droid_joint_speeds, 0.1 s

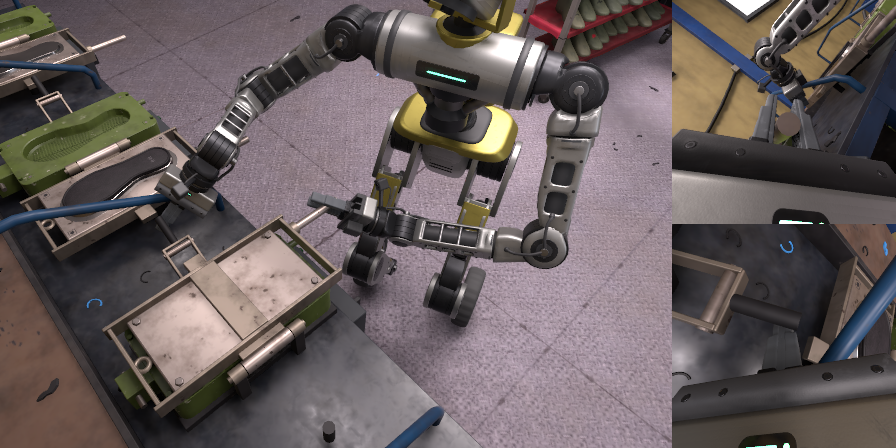R joints 7 50 -6 112 -164 80 -4, 478 -453 96, 57 -43 -71, 19 -77 61, 0. L joints 28 14 -89 92 -128 -34 -97, 295 -188 118, 32 -87 37, -18 -43 -88, 18. Torso joints 269. Camera 898 159 876, -57 -28 -77, -44 90 0

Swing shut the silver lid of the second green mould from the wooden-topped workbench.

[0.03, -0.01, -0.02, -0.05, -0.01, -0.03, -0.01, 1.00, 0.00, 0.00, 0.00, 0.01, 0.00, 0.01, 0.00, 0.99, -0.002]
